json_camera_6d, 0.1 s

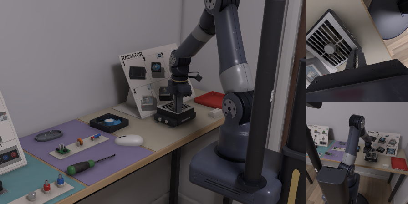R 106 32 1720, -3 94 34, 50 31 -81, 7. Base. Camera 692, 3 -94 -34
{"arm": {"position": [0.106, 0.032, 1.720], "rotation": [0.864, -0.151, 0.480, 0.502, 0.309, -0.808], "gripper": 0.007}, "base": [0.000, 0.000, 0.000]}

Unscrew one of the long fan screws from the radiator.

{"arm": {"position": [0.106, 0.032, 1.720], "rotation": [0.505, -0.277, 0.817, 0.863, 0.199, -0.465], "gripper": 0.000}, "base": [0.000, 0.000, 0.000]}
